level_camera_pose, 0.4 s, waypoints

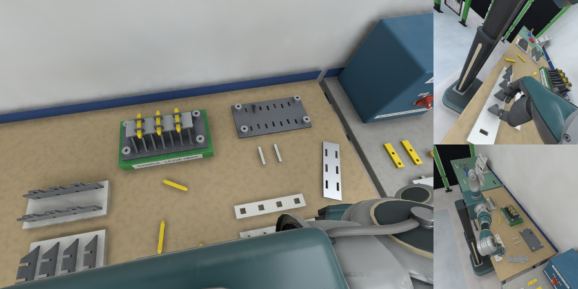R 293 600 28, -7 100 -1, -98 -7 -17, 20, tips 15 29 124, 24 64 125, 7 64 125, -10 40 66, -22 39 59. Base. Head -10 64. Camera 677, 0 90 44, 100 0 0
R573650257493600499402493483020t500500500i500500500m500500500r500500500l500500500 B500500500 E500500

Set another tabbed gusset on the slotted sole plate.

R573659257493600500402493483011t501509498i500496499m499496499l501500499 E500499
